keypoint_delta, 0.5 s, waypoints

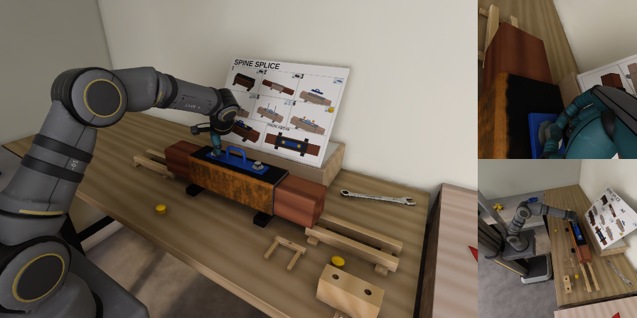R -74 398 755, 0 100 0, -20 0 98, 6, tips 14 25 90, 15 52 91, 5 36 60. Base. Camera 1348, -1 48 88, 100 2 0

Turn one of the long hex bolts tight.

R500497499479501512521501485t501507498i501493497m500500494
